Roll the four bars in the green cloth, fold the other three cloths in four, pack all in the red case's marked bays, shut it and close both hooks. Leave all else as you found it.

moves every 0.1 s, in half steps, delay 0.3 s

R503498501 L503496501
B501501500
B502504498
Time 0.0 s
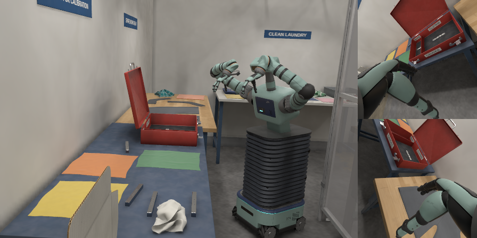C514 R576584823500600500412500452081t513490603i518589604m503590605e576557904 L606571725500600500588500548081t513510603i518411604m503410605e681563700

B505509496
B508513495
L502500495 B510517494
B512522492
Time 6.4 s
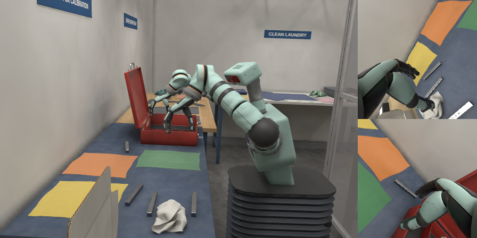C514 R477591641501600500400501496061t513503605i518576605m504576605e536562708 L505578519512596475599487496062t513497605i517422606m504423605e567567483

R462504487499498503500m500496500 L520506449490500496500t499503500i500505499m500504500
R480502493t500504500 L518504458491502495500t500497500i500497500m500501500
Rt500508500i500495500m500497500 L513502469492502497500t501484498i500504500m500505499
Rt500501500i500499500m500499500 L509500484495500498500t500500499i500502500m500501500
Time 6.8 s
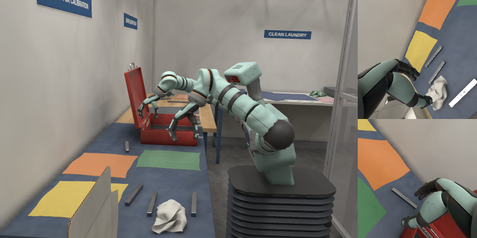C514 R466593637501600500400501494052t513506605i518571605m504571605e530565699 L509580507516593467598482497051t513490605i517425606m504428605e578567480

Rt500506500i500496500m500498500 Lt500504500i500501499m500501500
Rt500498500i500502500m500501500 Li500502499
hold
Li500503500
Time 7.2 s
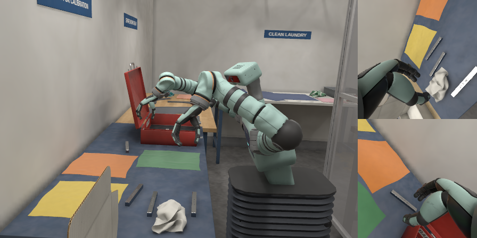C514 R463594636500600500400500493044t513511605i518567606m504568605e529565698 L511581499518591462598479497041t513484604i517429606m504432605e583567480

Rt500499500
R503494503 L503494503
R503492503 L504492505
R503494503
hold
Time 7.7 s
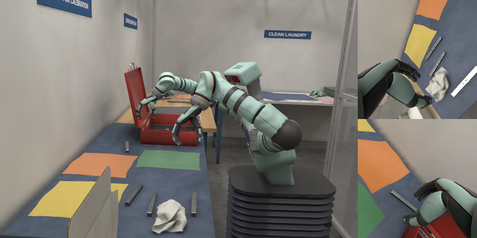C514 R463594636500600500400500493046t513510605i518568606m504569605e529565698 L511581499518591462598479497046t513490605i517431605m504432605e583567480

hold
R491506504500498500500i500499500m500499500 L506512500503500503500t500499500
R478516504500496500500i500500499m500499500 L510528498509498507500
R468524506500496500500t500506500i500497500m500498500 L514540497514498509500t500494500i500504500m500502500
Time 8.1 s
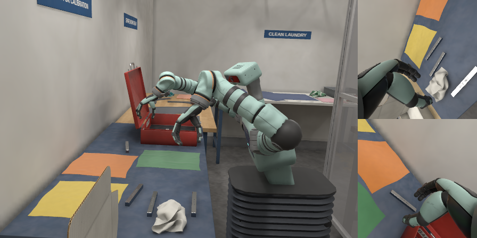C514 R463593636500600500400500493046t513510605i518569606m504569605e529565698 L511581499518591462598479497046t513490605i517431605m504432605e583567480

R461528509501496502500t500502500i500498500m500498500 L516546496519500510500t500498500i500502500
R456532509501496502500t500508499i500495500m500497499 L516552496519500510500t500494500i500504500m500502500
R454534510498494501500t500500499i500499500m500498500 L516556496520498512500t500489498i500508499m500505499e553516503
R456536509498494501500t500499500 L516558496522500511500t500499500i500501500m500501500e551522503
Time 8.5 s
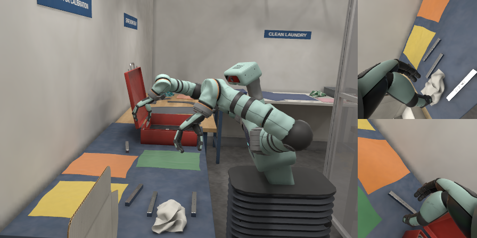C514 R457598637501600500400501491042t513512605i518567605m504567605e527568696 L513589499514594470599484496042t513487605i517433605m504432605e591567480

R461536509501496502500t500498500i500501500 L516558496521500509500t500503500m500501500e545520504
R466536507501496502500 L513554495518500508500
R474536506 L510550498514500507500i500499500
R483538507t500505500i500497500m500498500 L508548499511500506500
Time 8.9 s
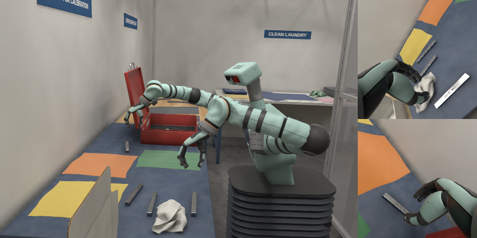C514 R447606638501600500401501487039t513514604i518565605m504565605e524574693 L516602498507599485600492495032t513481604i517438605m504435605e604571481

R490538506498498501500t500501500i500499500m500499500 L506544500509500505500t499500500
R491538506t500505500i500497500m500498500 L504542500508500503500i500501500m500501500
R493538505501498502500t500499500i501500500m500499500e494534496 L504540500507502501500i501500500m500499500e501512497
R495532504i501500500 L504534500505500502500t500495500i500503500m500501500
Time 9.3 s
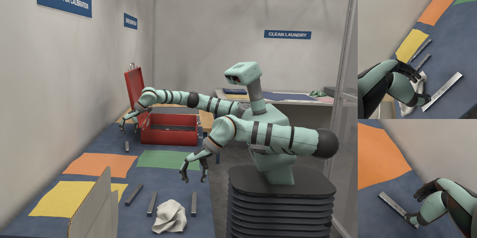C514 R441615639500600500401500485036t513516604i518564605m504564605e522579690 L517614497502600495600498494038t513486604i517436605m504435605e611574482

R497526503i500501500 L504528500503500503500t500499500i500501500
R501514502m500501500 L504514500
Lt500502500i500499500
hold
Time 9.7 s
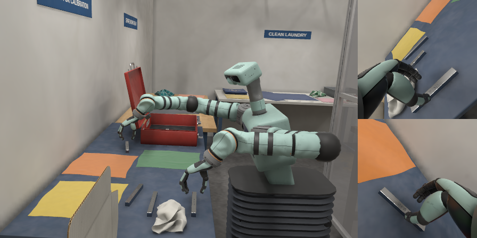C514 R439623640500600500401500484035t513516604i518563605m504563605e521585690 L518623497500600499600500494035t512484604i518437605m504436605e613576482

hold
R501506504t500503500i500498500m500499500 L501506502t501498500i500501500
R500518504t501508499i500495499m500497499 L500516500t501492499i500505500m500502500
R500526504t500502500i500498500m500499500 L500522500t500497500i500501500m500501500
R500528504t501510498i500494499m500496499 L500526500t501489498i500507499m500504499
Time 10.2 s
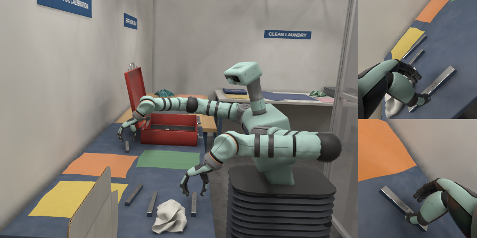C514 R439624640500600500401500484036t513515604i518564605m504564605e521586690 L518625497500600500600500494036t512485604i518437605m504436605e614576482

R500524504t500498501i500500501m500499501 L501524502t500502500i500500501m500501500
R501518504t500503500i500498500m500499500 L501518502t500497500i500503500m500501500
R501510504t499495501i500502501 L503508501t499505501i500498500m500500501e492506497
hold
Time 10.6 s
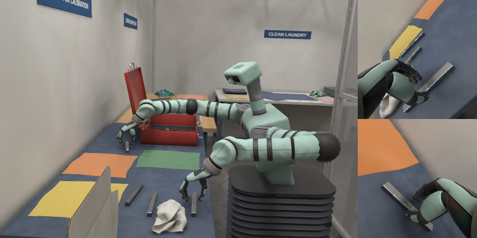C514 R439630640500600500401500483028t513521604i518560605m504562605e521589690 L517630497500600500600500494028t513479604i518440605m504438605e613576482

Li500498500
hold
Rt500503500i500496499m500498500 Lt500497500i500502500m500503500
Rt500505500i500493499m500496500 Lt500495500i500504500m500505500
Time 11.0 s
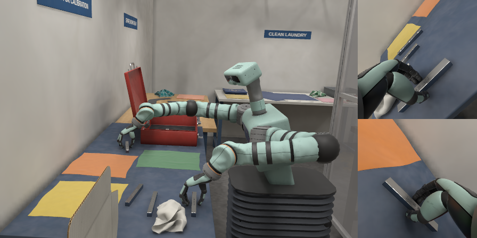C514 R438633641500600500401500484028t513520604i518560606m504561605e521591691 L517633497500600500600500494028t513480604i518441605m504439605e612577482

Rt500505500i500494500m500496500 Li500504500m500505500
Rt500505500i500496500m500496500 Lt500496500i500504500m500505500
Rt500504500i500496500m500496500 Lt500496500i500504500m500505500
Rt500504500i500495500m500496500 Li500504500m500505500
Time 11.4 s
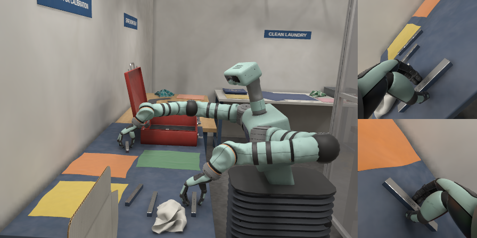C514 R438633641500600500401500484025t513521604i518557605m504559605e521591691 L517633497500600500600500494025t513479604i518442605m504442605e612577482

Rt499500500m500496500 Lt500496500i500505500m500505500
Rt500499500i500495500m500496500 Lt500501500i500505500m500505500
Ri500500499m500496501 Li500505500m500501500
Rm500496501 Lt501493498i500504499m500503499
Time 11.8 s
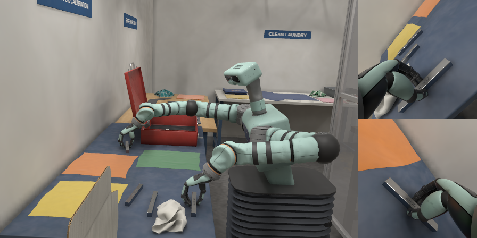C514 R438633641500600500401500484015t513525605i518551605m504554605e521591691 L517633497500600500600500494015t513475604i518447605m504448605e612577482

Ri500501500m500495500 L503498503t502477492i499511495m500506496
Rt501508498i500496499m500497498 Lt504466484i499518491m500511494
Rt502522493i499487496m500493496 Lt505464481i499521489m500512494
Rt504533485i499480491m500490494
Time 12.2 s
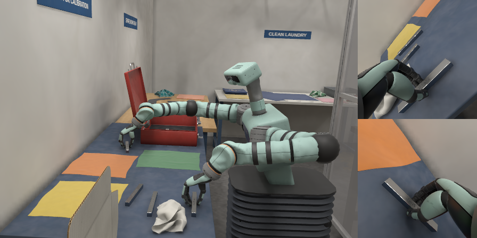C514 R438633641500600500401500484014t513524605i518550605m504550606e521591690 L517633497500600500600500494013t513475605i518451606m504450606e612577482

Rt504535482i499479489m500488493
Ri499478488m501487493
Rt505534482
hold
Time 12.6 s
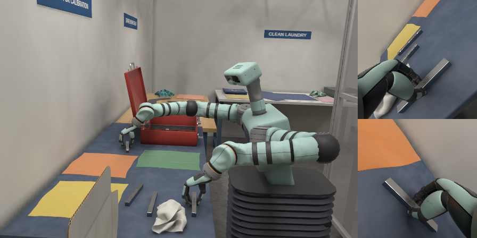C514 R438633641500600500401500484009t513527604i517548605m503549605e521591691 L517633497500600500600500494009t512472604i516451605m502451605e612577482

hold
R504486500 L501486502
R506474498 L500474504
R507462497 L500464506
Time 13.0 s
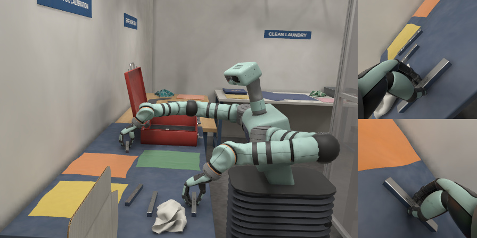C514 R438633641500600500401500484009t513527604i519548605m505549605e521591691 L517633497500600500600500494009t512472604i517451605m502451605e612577482

R509458496 L503460507500498500500
R509462494 L502466510
R508470493 L500474511500498500500
R512478491 L494484517500496500500t504467482i500522489m502513494
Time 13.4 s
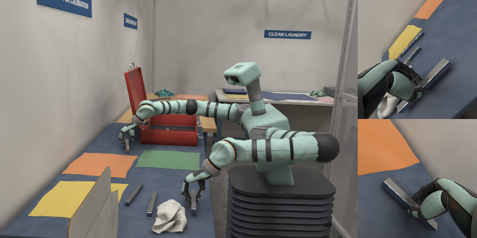C514 R439629640500600500401500484009t513527604i519548605m505549605e521589691 L517629498500600500600500494009t513472604i517451605m502451605e613576482

R515484490 L491492527500496500500
R517488489 L486496540500494500500e463496489
R522488485 L480496553500490500500e449494486
R525488481499498498500 L474494564501488502500e435486487
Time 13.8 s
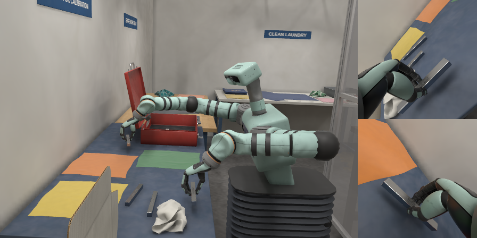C514 R440623638500600500401500484009t513527604i519548605m505549605e521585690 L516625500500600500600500496009t513472604i517451605m502451605e611575482

R529488480 L470496575501486502500e418486488
R532490477500498500500 L468496582500486500500
R533490476 L465496585500486500500
R535490475500498500500 L463496586501484502500
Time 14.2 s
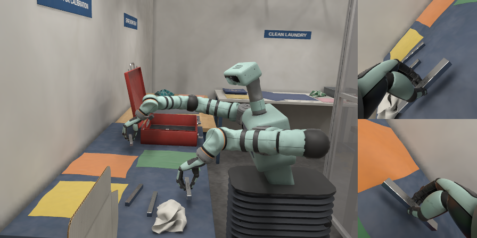C514 R444622634500600500401500483009t513527604i519548605m505549605e521583690 L511625511500600500600500503009t512472604i516451605m504451605e602573480

R537490474498496501500 L465496585501484502500
R536490473 L469496584501484502500
R538490472499498498500 L469496579500486500500
R538490472499496498500 L472496569500488500500e399496543
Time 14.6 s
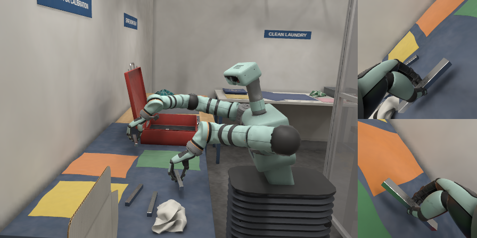C514 R451621629500600501402500482009t513527604i519548605m505549605e522582691 L503625529500600500599500514009t512472604i516451605m504450605e579571479

R539492474500496500500 L476498559501490502500e417492546
R539492474 L482496546501492502500
R537492474500498500500e496504489 L488498535501494502500
R533492476500496500500 L494504522500496500500
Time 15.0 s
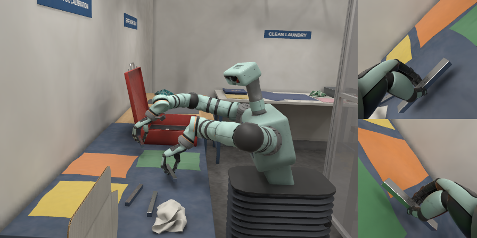C514 R459620622500600500402500479009t513527604i519548605m505549605e522580691 L496625546501600500597499525009t512472604i516451605m504451605e555571486

R532492477 L497508514500496500500
R530492479499498498500 L499512509
R527492483499498498500 L500518506
R524492484500498500500 L500518506
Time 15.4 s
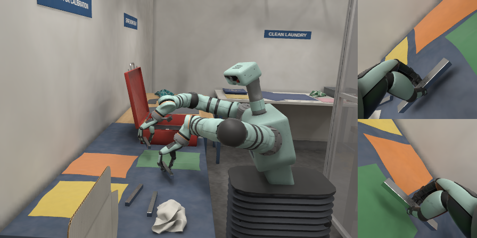C514 R465619617500600500403500478009t513527604i519548605m505549605e521579689 L492626553500600500596500529009t512472604i516451605m504451605e545570492

R519494488 L500514506
R512496493
Rt505535481m499488494 L503498503500498500500
hold
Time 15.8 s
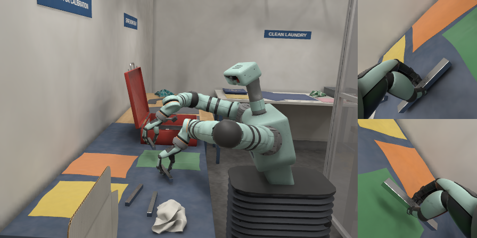C514 R471618612500600500403500476009t513527604i519548605m505549605e521578688 L491631555500600500595500531009t512472604i516451605m504451605e542572494

hold
L503498501
L503500501
hold
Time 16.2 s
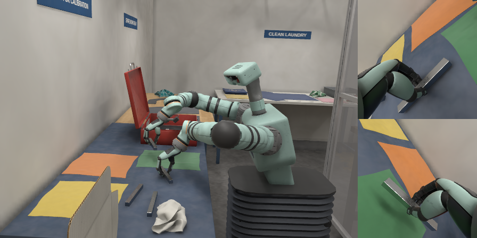C514 R473618610500600500403500476009t513527604i519548605m505549605e521578687 L491632555500600500595500531009t512472604i516451605m504451605e541572494

R503494503
hold
hold
L503498501t502474488i500517492m500510495
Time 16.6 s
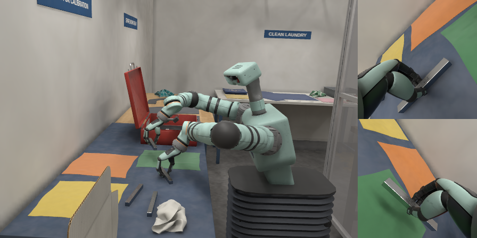C514 R473618611500600500403500476009t513527604i519548605m504549605e521578687 L491633555500600500595500531009t512472604i516451605m504451605e541573494

Lt500491497i500506498m500503498
Lt500501500i501500500m500499500
Lt501501500i502499500m501499500
Lt501501500i501498500m500498500
L503496503t500501500i500498500m500498500
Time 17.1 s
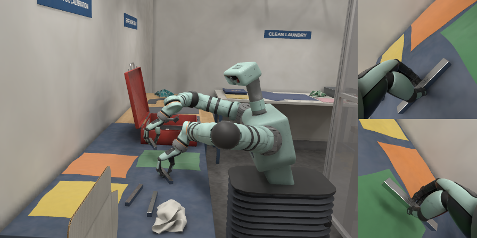C514 R473618611500600500403500476009t513527604i519548605m504549605e521578687 L491633555500600500595500531010t512473604i515450605m503450605e541573494

Lt500505500i500494500m500494500
Lt500508500i500492500m500492500
Lt500506500i501494500
Lt500503500
Lm500499500
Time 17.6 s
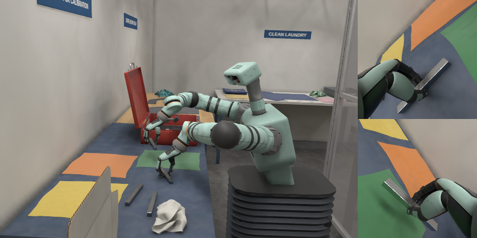C514 R473618611500600500403500476009t513527604i519548605m504549605e521578687 L491633555500600500595500531016t512476604i516447605m504447605e541573494

hold
hold
R504496499 L502482499i500499500
R504496494500498500500 L500466500500502500500m500499500
R505494491 L499462498
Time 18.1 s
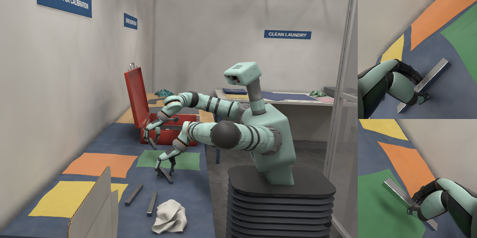C514 R473618611500600500403500476009t513527604i519548605m504549605e521578687 L491633555500600500595500531028t512482604i517441605m504440605e541573494

R507494491 L499464496500504500500t501501500i500499500
R506496489500498500500 L495474487498506501500
R507496486 L488484477498510501500
R509498479498498501500 L477486460500514500500
